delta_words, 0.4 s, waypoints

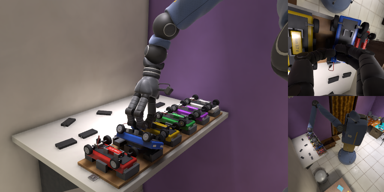R -1 359 749, -17 91 -39, -50 -42 -76, 0, tips 0 -13 157, 15 6 159, -15 13 160. Base. Camera 1231, 1 31 95, 100 -3 0

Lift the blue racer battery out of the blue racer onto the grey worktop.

R right 0 tipnear 1 open 19t500490502i500514501m500509500 B500500500
